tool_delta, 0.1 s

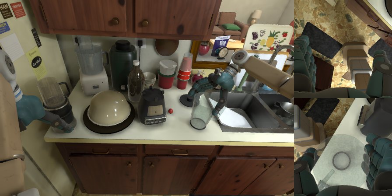R 328 508 627, -56 78 -29, -48 -1 88, 125, tips 0 -83 182, 43 67 184, 14 67 184, -14 67 184, -43 67 184. L -340 444 308, 0 100 0, 79 0 62, 156, tips 0 97 180, 43 -93 183, 14 -93 183, -14 -93 183, -43 -93 183. Camera 699, 3 62 78, 100 -5 0

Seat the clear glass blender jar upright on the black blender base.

R500501500500500500485t500525505i500486501m500484500r500487501l500486501 L500500500
